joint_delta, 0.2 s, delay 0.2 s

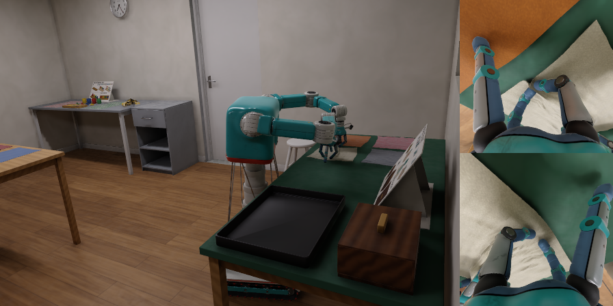R joints 85 23 -72 95 -99 91 101, 411 1 10, 1 -1 -100, -97 23 -1, 11, tips 0 -11 120, 94 0 110, 0 14 120, -94 0 110. L joints 81 53 -75 100 -92 83 50, 480 198 10, 0 0 -100, 97 -23 0, 0, tips 0 4 116, 86 0 117, 0 -9 115, -90 0 113. Torso joints 320. Base. Camera 293 -1873 635, -21 93 -29, 98 20 -8

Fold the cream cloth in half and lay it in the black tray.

R501500501499501501500494t500506503i502500498m500499503r498500498 L500500500499500500499500t500479485i499500500m500528478r506500504 B500500500
